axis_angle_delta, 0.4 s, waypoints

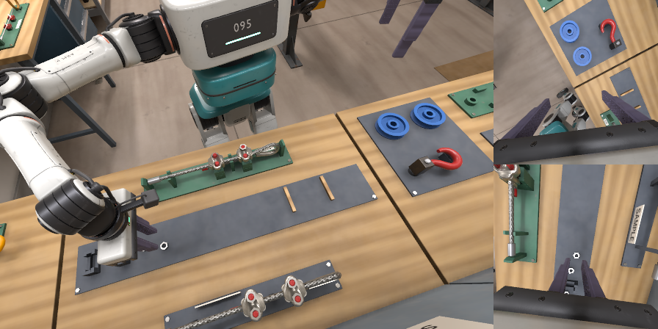R 481 -409 95, -1 1 -100, 99 -17 -1, 28. L 326 327 300, 0 0 -100, 88 -47 0, 128. Base. Camera 683 -216 646, -46 16 -87, 42 91 -5

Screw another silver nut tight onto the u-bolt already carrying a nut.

right position: 0.3 -0.1 -2.9; rotation: -0.31 -0.18 0.93 1.5
left position: 0.0 0.0 0.0
base: 0.0 0.0 0.0
